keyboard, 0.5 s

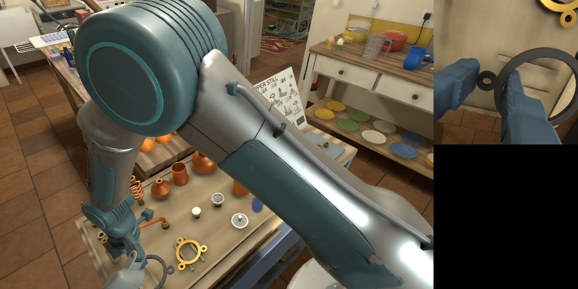R -224 662 285, 3 100 -4, 64 -5 -76, 30. Base. Camera 738, -2 66 75, 100 3 0

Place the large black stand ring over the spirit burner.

> d88 r48 w46 x30
